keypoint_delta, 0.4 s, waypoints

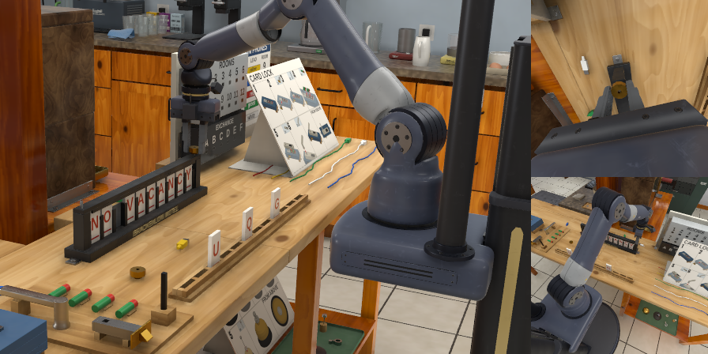R -151 471 1855, 0 100 -1, 96 0 -27, 27. Base. Camera 1389, 1 28 96, 100 -5 0

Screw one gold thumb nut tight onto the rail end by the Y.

R500500500538500506463499494
